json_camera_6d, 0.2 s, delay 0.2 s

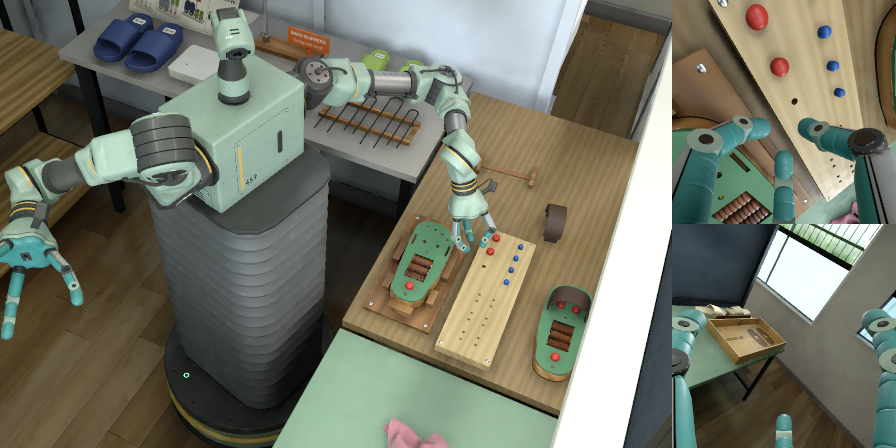R -477 121 1111, 17 78 -59, -98 11 -14, 142, tips 0 -82 147, 71 41 147, -71 41 147. L 337 45 1803, 22 84 50, 90 3 -44, 30, tips 0 23 147, 20 -11 146, -19 -12 146. Base. Camera 2268, 4 -66 -75
{"right": {"position": [-0.477, 0.121, 1.111], "rotation": [0.042, -0.609, -0.792, -0.984, 0.113, -0.139], "gripper": 0.142, "thumb": [0.000, -0.082, 0.147], "index": [0.071, 0.041, 0.147], "middle": [-0.071, 0.041, 0.147]}, "left": {"position": [0.337, 0.045, 1.803], "rotation": [0.382, -0.545, 0.746, 0.898, 0.027, -0.440], "gripper": 0.030, "thumb": [0.000, 0.023, 0.147], "index": [0.020, -0.011, 0.146], "middle": [-0.019, -0.012, 0.146]}, "base": [0.000, 0.000, 0.000]}

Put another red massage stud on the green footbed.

{"right": {"position": [-0.476, 0.121, 1.111], "rotation": [0.042, -0.610, -0.791, -0.984, 0.113, -0.139], "gripper": 0.142, "thumb": [0.000, -0.082, 0.147], "index": [0.071, 0.041, 0.147], "middle": [-0.071, 0.041, 0.147]}, "left": {"position": [0.383, 0.033, 1.838], "rotation": [0.378, -0.575, 0.725, 0.895, 0.026, -0.446], "gripper": 0.029, "thumb": [0.000, 0.023, 0.147], "index": [0.019, -0.011, 0.146], "middle": [-0.019, -0.011, 0.146]}, "base": [0.000, 0.000, 0.000]}
